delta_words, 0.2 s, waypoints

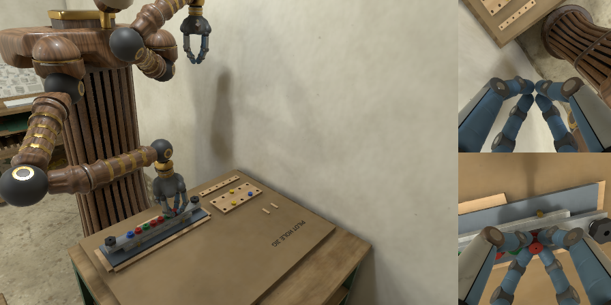R -189 768 948, 11 99 6, 97 -9 -23, 18, tips 0 -18 178, 20 0 179, 2 20 179, -17 1 177. L -137 245 1351, 0 100 0, -57 0 -82, 10, tips 0 14 179, 14 0 178, 0 -15 179, -14 0 178. Base. Camera 867, 2 46 89, 100 -4 0

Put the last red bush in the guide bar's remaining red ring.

R near 1 tipaway 0 open 2t500499500i501501500m499502500r498500500 L right 0 close 1i500500500m500500500r500500500 B500500500
